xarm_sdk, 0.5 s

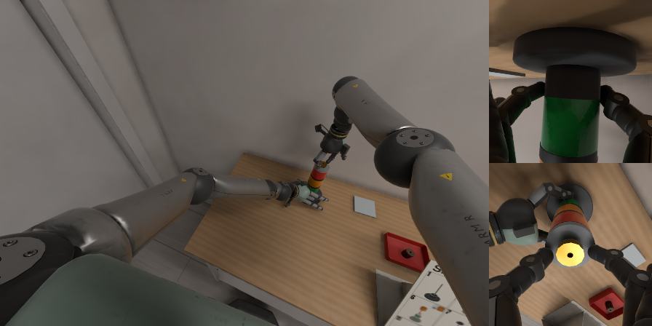R 706 -123 232, 1 0 -100, 74 -67 1, 36, tips 0 -28 145, 23 91 138, 0 26 147, -23 91 139. L 702 -121 43, 60 -58 -55, 69 72 0, 51, tips 0 37 145, 23 -90 140, 0 -32 146, -23 -78 145. Base. Camera 133 25 777, 64 21 -74, 31 -95 0
right.set_servo_cartesian([706.3, -123.1, 231.8, 179.5, -0.3, 48.1])
right.set_gripper_position(245)
right.move_thumb(0.0, -27.7, 144.7)
right.move_index(23.0, 90.7, 138.3)
right.move_middle(0.0, 26.3, 146.8)
right.move_ring(-23.0, 90.6, 138.9)
left.set_servo_cartesian([701.7, -120.5, 42.8, 179.7, 56.3, 135.7])
left.set_gripper_position(345)
left.move_thumb(0.0, 37.0, 144.9)
left.move_index(23.0, -89.6, 139.7)
left.move_middle(0.0, -31.9, 146.3)
left.move_ring(-23.0, -78.0, 144.9)
base.move(0.0, 0.0, 0.0)

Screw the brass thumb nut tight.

right.set_servo_cartesian([705.6, -123.0, 232.5, 179.3, 0.1, 86.0])
right.set_gripper_position(248)
right.move_thumb(0.0, -28.0, 144.7)
right.move_index(23.0, 101.2, 130.3)
right.move_middle(0.0, 26.2, 146.8)
right.move_ring(-23.0, 102.2, 129.6)
left.set_servo_cartesian([701.8, -120.4, 42.9, 179.7, 56.4, 135.8])
left.set_gripper_position(245)
left.move_thumb(0.0, 16.8, 140.1)
left.move_index(23.0, -89.9, 139.7)
left.move_middle(0.0, -0.6, 136.1)
left.move_ring(-23.0, -78.7, 145.0)
